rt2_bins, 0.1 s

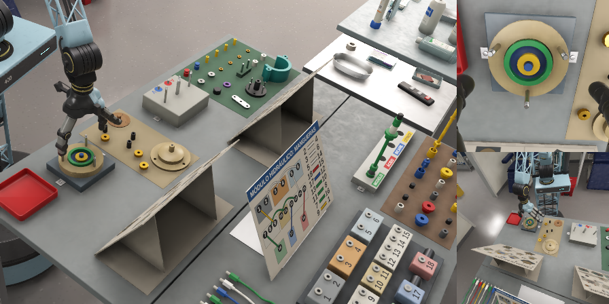R 510 -163 134, 1 -1 -100, 26 97 0, 136, tips 0 -81 177, 30 124 157, 0 78 179, -30 119 162. Base. Camera 1143 -1217 1239, -13 73 -67, 93 33 18

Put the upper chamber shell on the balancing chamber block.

0 139 137 127 128 128 128 52 128 129 128 128 128 128 128 125 128 128 128 128 128 128 128
